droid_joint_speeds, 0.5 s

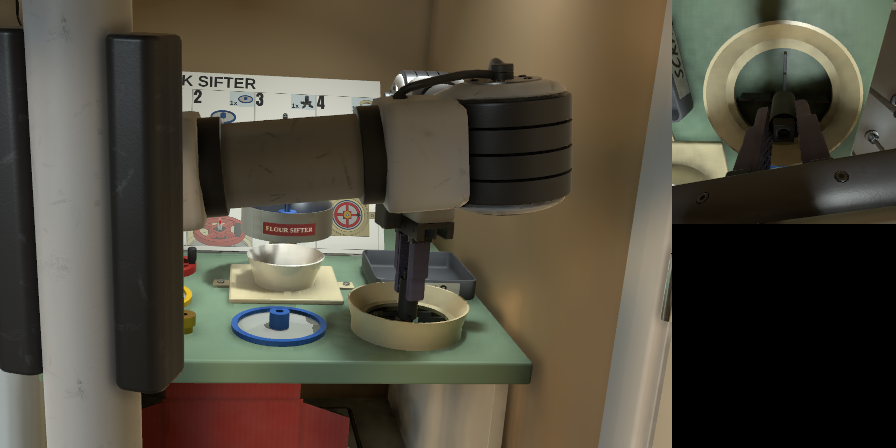R joints 80 97 -90 101 -84 88 -102, 688 -250 915, 1 -1 -100, -83 -55 0, 22. Torso joints 620. Base. Camera -232 -350 1221, 95 20 -25, 22 -97 6

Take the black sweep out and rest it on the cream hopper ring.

[-0.01, 0.00, -0.01, 0.00, -0.01, 0.00, 0.01, 0.62, 0.000, 0.000, 0.000, 0.000]
